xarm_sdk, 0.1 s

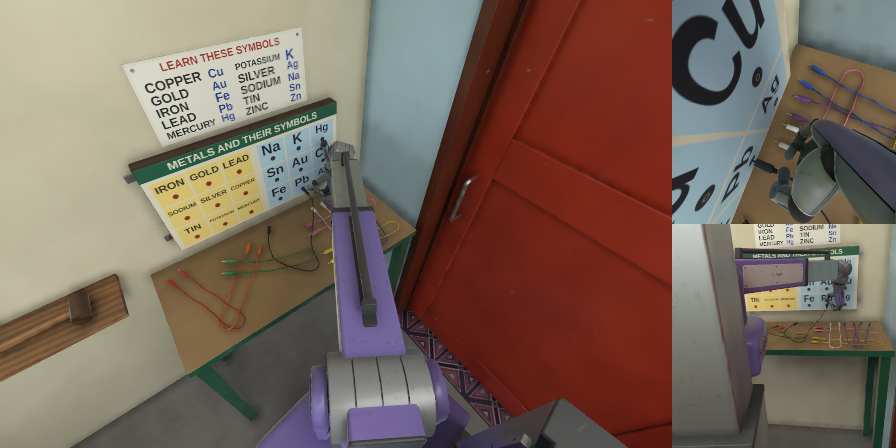R 667 -387 111, 50 64 -59, -9 -63 -77, 0, tips 18 37 102, 19 64 103, 6 36 85, -8 31 77, -18 32 69. Base. Camera 13 115 855, 48 -46 -74, -69 -72 0
arm.set_servo_cartesian([667.3, -387.1, 110.7, -127.3, -15.1, -26.7])
arm.set_gripper_position(0)
arm.move_thumb(18.0, 37.0, 102.0)
arm.move_index(18.9, 63.9, 102.8)
arm.move_middle(6.3, 35.9, 85.1)
arm.move_ring(-8.4, 30.9, 77.2)
arm.move_little(-17.9, 31.9, 69.3)
base.move(0.0, 0.0, 0.0)

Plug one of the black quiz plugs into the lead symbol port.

arm.set_servo_cartesian([673.8, -377.7, 99.8, -127.1, -16.1, -28.2])
arm.move_thumb(18.0, 38.0, 102.0)
arm.move_index(18.9, 62.9, 102.8)
arm.move_middle(6.3, 35.9, 84.1)
arm.move_ring(-8.4, 30.9, 75.2)
arm.move_little(-17.9, 31.9, 68.3)
